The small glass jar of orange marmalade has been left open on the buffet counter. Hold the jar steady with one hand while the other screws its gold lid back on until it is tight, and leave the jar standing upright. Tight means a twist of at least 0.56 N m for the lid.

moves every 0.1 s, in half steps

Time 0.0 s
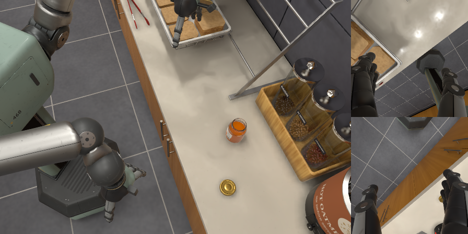C562 R465698291500600501543500590126t500425645i523574647m500574647r477574647e389616280 L510677428501600499456500410126t500576645i523426647m500426647r477426647e438609453

R496498500 L496498500
Li500498499r500498499
Li500490495r500490495
L496498498i500486493r500486493
Li500480489r500480489
Li500484491r500484491
R496500498 Li500487491r500487491
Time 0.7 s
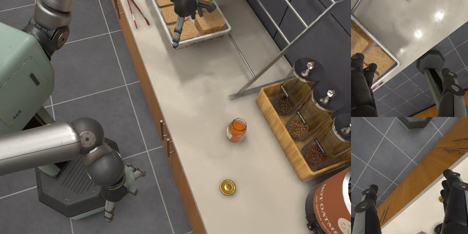C562 R465698291500600500543500590126t500425645i523574647m500574647r477574647e389616280 L510677428501600499456500410126t500576645i523407637m500426647r477407637e438609453

Li500491492r500491492
hold
Li500496496r500496496
R502502504502504496500t500503500i500496500m500496500r500496500 L487496511496484496500t500496500m500504500e486500521
R507510513505512490500t500507500i500493500m500493500r500493500 L472496530493460491500t500493500m500508500e456498557
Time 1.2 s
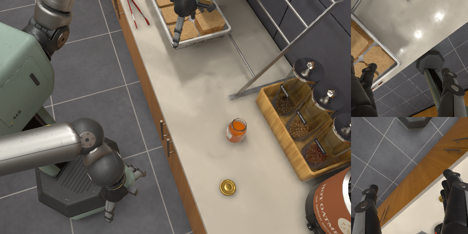C562 R466698291501600501544499590126t500425645i523573647m500573647r477573647e389617279 L509677429502600498460499408126t500575645i523398629m500427647r477398629e436609455

R510518523509520487500t500510500i500490500m500490500r500490500 L455496547485438487500t500490500m500510500e430502585
R514522529511524483500t500511500i500490500m500490500r500490500 L446494552477424486500t500489500m500510500e415514600
R518526529513526481500t500509500i500491500m500491500r500491500 L448496549471416488500t500490500m500510500e418536607
R520526529515526481500t500507500i500496500m500496500r500496500 L455500541466416494500t500492500m500504500e427550601
R524528530517526481500t500503500i500501500m500501500r500501500 L462502529462418497500t500494500m500504500e434556588
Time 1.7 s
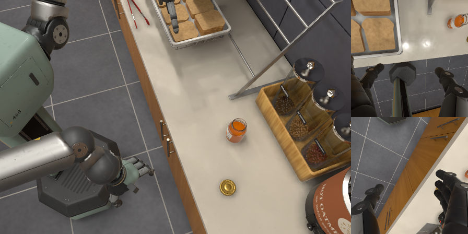C562 R471705299516598510561482577103t500439646i523559647m500559647r477559647e387624268 L497676441518597483526478406102t500561646i523398629m500441647r477398629e415616482

R524526530517526483500t500504501i500496500m500496500r500496500 L469502520460422501500t500500501m500506501e439560576
R522526530519526483500t500496499i500499499m500499499r500499499 L473502512458428505500t500490502i500501502m500526500r500501502e451566567
R522524532519526483500t500499499i500497499m500497499r500497499 L479502507455434509500t500503499i500499500m500501500r500499500e466578562
R524524534521524485500t500504500i500498500m500498500r500498500 L484504499457442511500t500499499m500496499
R526526534521524485500t500519501i500491501m500491501r500491501 L490506493459448513500t500501498m500489499
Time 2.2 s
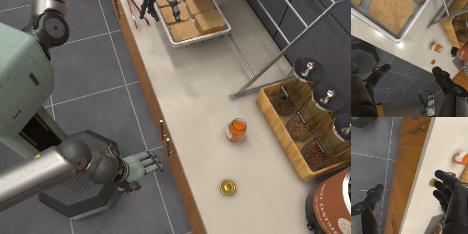C562 R478712308534592520574461555101t500439645i523557646m500557646r477557646e387635259 L492678444531587461576452455090t500558646i523397629m500450648r477397629e402636501

R524526534523524486500t500502499i500501500m500501500r500501500 L495506488459452515500m500495499
R524524534525524486500t500498499i500502500m500502500r500502500 L497506486459454517500
R524524534525524488500 L499506480454452521500m500499500
R524524534525522488500 L504510472450452525500
R524526536527522488500e511542489 L510514465446450532500
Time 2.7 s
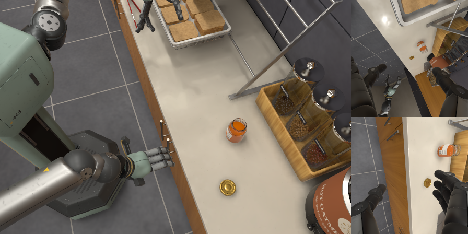C562 R486718318549582530578443527098t500442645i523557647m500557647r477557647e389647254 L493680439539572443591461513094t500557645i523397629m500445647r477397629e400656509

R526526536527522490500 L517518457439450538500
R526524536529522490500 L524520448437450544500
R523524538529520490500 L530522442437454548500
R524524536531520492500 L539526433436456554500
R525522538531520492500 L545530429438458560500
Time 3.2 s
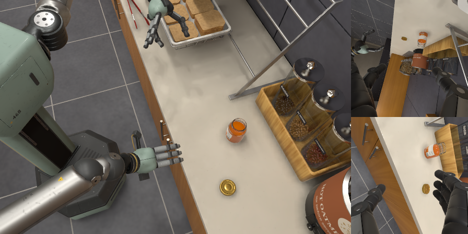C562 R494725328562568539575434494098t500441645i523557647m500557647r477557647e393660252 L501685424542550425578522559094t500557645i523397629m500445647r477397629e403669511

R525524538530520494500 L551532425441460564500
R523524538532518494500e518558505 L560536420441462570500
R524522536532518494500e516554507 L566538418445462574500
R521524538532518494500 L570542419450464579500
R521524540534516494500 L574544419456464581500
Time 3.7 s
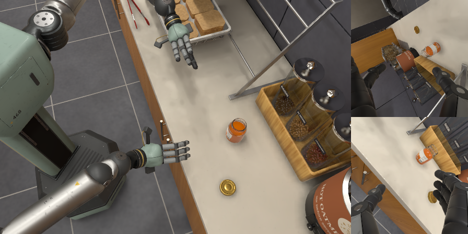C562 R501732339572553544568438462098t500441645i523557647m500557647r477557647e397675253 L518695403542536416519586547094t500557645i523397629m500445647r477397629e423674506

R521522538536516497500 L578546421460464583500
R521522538536516497500 L579544425466462584500
R519522537536514497500e512568523 L581546429472460586500
R519522537536514499500e512566527 L581546435478456585500
R519520537536514499500e512564531 L578544441482454581500
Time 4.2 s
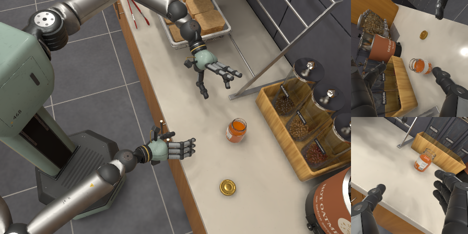C562 R508738349580536548560454435098t500441645i523557647m500557647r477557647e400693258 L540708384540543419438578511094t500557645i523397629m500445647r477397629e450679488

R517522539538512499500e510570535 L574544449489452577500
R515520537538510499500e507568537 L571542457493450574500e577496397
R515520537538510499500e507566541 L567538461497448570500
R516520535538510499500 L563534466502446564500
R514520535536508501500 L554532474504450554500
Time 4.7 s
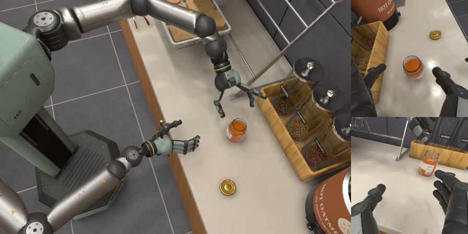C562 R513744359585519549552481417098t500441645i523557647m500557647r477557647e402711268 L560720372537564433407522469094t500557645i523397629m500445647r477397629e470678461

R510518531534506500500 L543526481505456540500
R506512525528504500500 L529518488504468528500
R503508516518504499500 L517510493505480516500
R501502510510502501500 L506502496503488508500
hold
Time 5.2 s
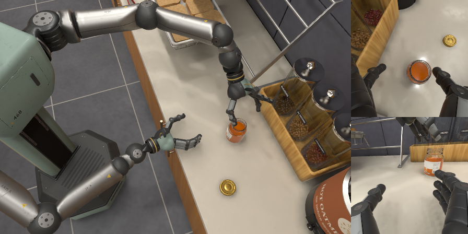C562 R516747365587509549549500413098t500441645i523557647m500557647r477557647e402721276 L569725369536575445416500446094t500557645i523397629m500445647r477397629e476675443

hold
hold
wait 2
R496496498 L494496498
hold
L494496500
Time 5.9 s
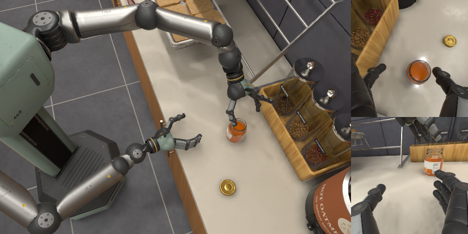C562 R516747365587509549549500413098t500441645i523557647m500557647r477557647e402721276 L568725369536575445416500446094t500557645i523397629m500445647r477397629e476675443

R496498500
hold
L492498497t500498500m500501500
L478494496t500499500
L466496496t500493501i500502501m500511501r500502501
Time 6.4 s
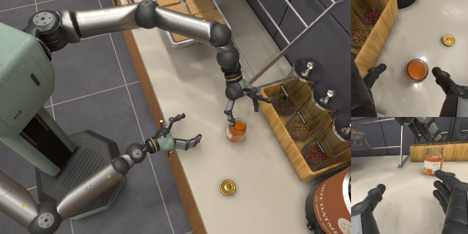C562 R516747365587509549549500413098t500441645i523557647m500557647r477557647e402721276 L566724369536575445416500446093t500556645i523397629m500445647r477397629e476675445

L464514493t500499500i500501500m500501500r500501500
L469536490t500498500m500503500
L485554487t500490500i500502502m500514499r500502502e498526500
L497562486t500500499i500499500m500499500r500499500e505522486
L503560486t500501500
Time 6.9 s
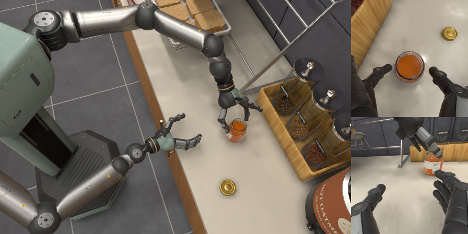C562 R516747365587509549549500413098t500441645i523557647m500557647r477557647e402721276 L562737366536576445416500446078t500550645i523398630m500455647r477398630e474681449

L503552488i500499499m500491500r500499499
L501538492
L498524496
L498508498i500497497r500497497
Li500497498r500497498
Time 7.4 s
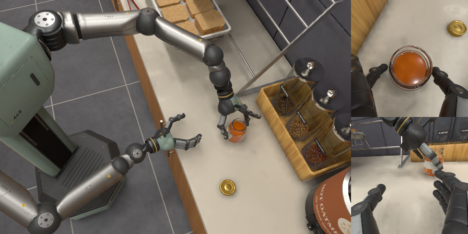C562 R516747365587509549549500413098t500441645i523557647m500557647r477557647e402721276 L563745365536575445416500446088t500553645i523401632m500448647r477401632e475685446

hold
Li500497497r500497497
Lt500498500m500501500
Lt500495500i500499499m500504500r500499499
L496498500
Lm500504500
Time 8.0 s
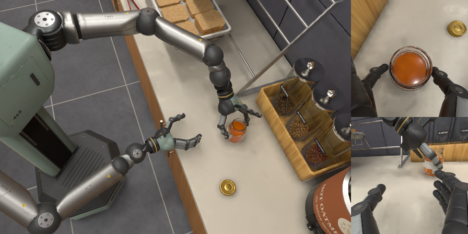C562 R516747365587509549549500413098t500441645i523557647m500557647r477557647e402721276 L563745365536575445416500446082t500550645i523397629m500450647r477397629e475685446

Lm500504500
Lm500504500
Lt500498500m500504500
Lt500497500m500504500
Lm500504500
Lt500497500m500505500
Lt500497500m500505500
Lm500500499
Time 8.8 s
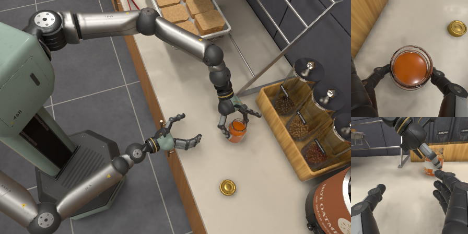C562 R516747365587509549549500413098t500441645i523557647m500557647r477557647e402721276 L563745365536575445416500446069t500545645i523397629m500458647r477397629e475685446

Lt500497500m500499500
Lt500496500
Lt500496500
Lm500506500
Lt500488499i500504504m500521497r500504504
Lt500479496i500506505m500534492r500506505
L496496500t500475495i500506505m500537490r500506505
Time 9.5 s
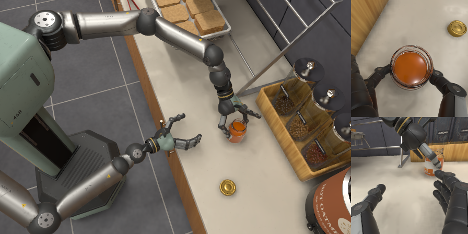C562 R516747365587509549549500413098t500441645i523557647m500557647r477557647e402721276 L563745365536575445416500446064t500542645i523401632m500460647r477401632e475685446

L490488501500502500500t500473494i500506505m500537489r500506505
L481480507500506500500t500473494i500506505r500506505
L463472517500514500500i500507505m500538489r500507505
L442470528502522500500i500506505r500506505
L432476533502526500500
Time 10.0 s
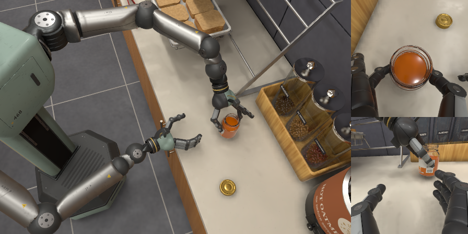C562 R516747365587509549549500413098t500441645i523557647m500557647r477557647e402721276 L554741369529576442410501456064t500542645i523409639m500460647r477409639e473684453

L430486533500528500500i500504502r500504502
L432498533498528502500i500502501r500502501e481496547
L436506532498526502500e483496541
L448510524498522500500
L459514519498518500500
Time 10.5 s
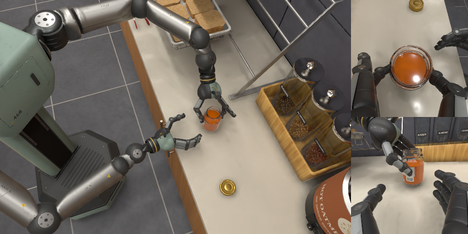C562 R516747365587509549549500413098t500441645i523557647m500557647r477557647e402721276 L538743377515576436403500478064t500542645i523416643m500460647r477416643e467683467

L473512512
L486508505500504500500
L490504501
L494498500500502500500
hold
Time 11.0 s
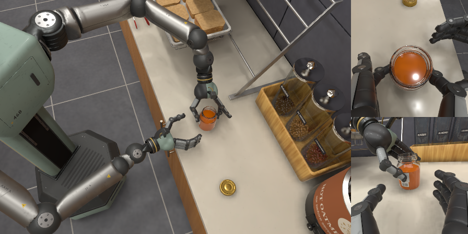C562 R516747365587509549549500413098t500441645i523557647m500557647r477557647e402721276 L535745378513575436402500481064t500542645i523416643m500460647r477416643e465685469

hold
L498498500t500480496i500496498m500529493r500496498
Lt500493499i500499499m500510499r500499499
Lt500501500i500501500m500500501r500501500
Li500501501m500499500r500501501
hold
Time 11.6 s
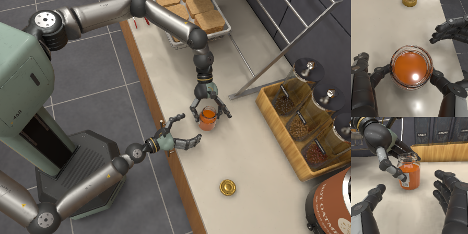C562 R516747365587509549549500413098t500441645i523557647m500557647r477557647e402721276 L535745378513575436402500481068t500544645i523416643m500459647r477416643e465685469

Lt500501500m500499500
Lt500502500i500498499m500497500r500498499
Lt500506500i500492495m500493500r500492495
Lt500510500i500491494m500491500r500491494
L496498498i500488491m500492500r500488491
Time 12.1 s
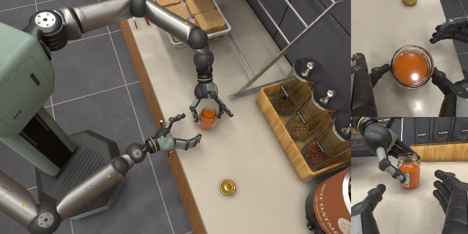C562 R516747365587509549549500413098t500441645i523557647m500557647r477557647e402721276 L535745378513575436402500481081t500550645i523409638m500452647r477409638e465685469

Lt500506500
Lt500502500i500495496r500495496
Li500496497r500496497
Li500496497r500496497
L496494500
L498476500i500496496r500496496
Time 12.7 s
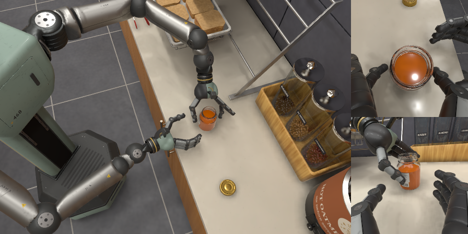C562 R516747365587509549549500413098t500441645i523557647m500557647r477557647e402721276 L535745378512576436402500481087t500553645i523401633m500449647r477401633e465685469

L498454498
L498426496498500500500i500496496r500496496
L501408486494498504500
L511428457481496511500i500496496r500496496
L519462423469494516500e525508456
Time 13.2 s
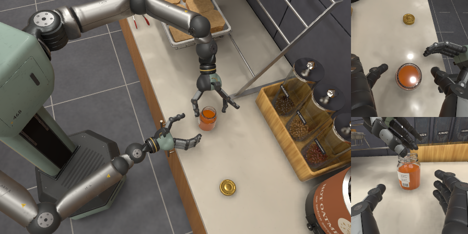C562 R515747365587509549549500413098t500441645i523557647m500557647r477557647e402721276 L536727374511571431402496480087t500554645i523401633m500448647r477401633e467680467

L525496405472494522500
L523514399482496523500
L515526399497498520500
L511530401511498515500i500496496r500496496
L509528400522494506500
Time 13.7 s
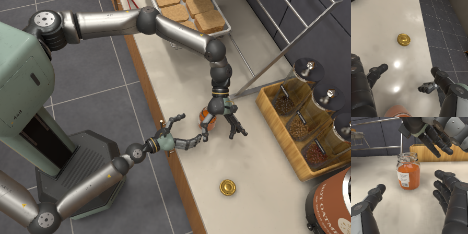C562 R516747365587509549549500413098t500441645i523557647m500557647r477557647e402721276 L543731348500565424406475478087t500554645i523402633m500448647r477402633e476682441

L511530401526492496500
L513530401525486488500e501498374
L515528403521482481500i500496496r500496496e493510393
Re506496502 L514528413514482477500e491518423
L516518421506482474500e490524443
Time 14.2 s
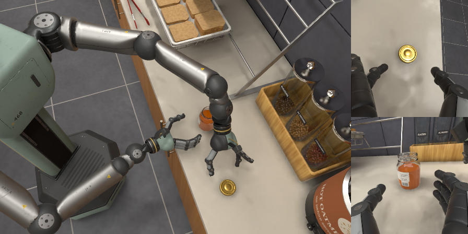C562 R515747365587509549549500413098t500441645i523557647m500557647r477557647e402722276 L548740321516577439408490463087t500554645i523402633m500448647r477402634e477682412

L510512443501484480500e491526459
L505510464501488486500i500496496r500496496e492526471
L503502482e493516481
Le495508488
hold
